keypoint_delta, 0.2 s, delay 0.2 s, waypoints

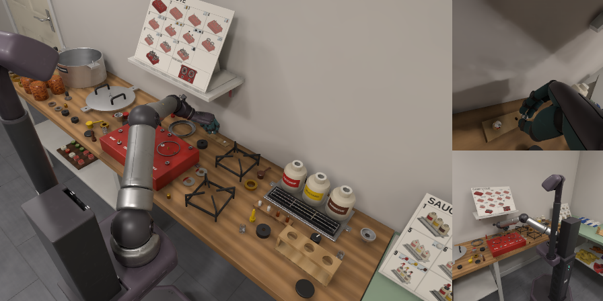R -24 895 1183, 35 94 0, 94 -35 0, 7, tips 16 36 124, 24 57 125, 6 58 125, -10 42 57, -22 41 51. Base. Camera 942, 3 65 76, 100 -5 0

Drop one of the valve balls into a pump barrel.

R499491482505497500492502500t500509497i499496498m499495497r500500500l500500500 B500500500
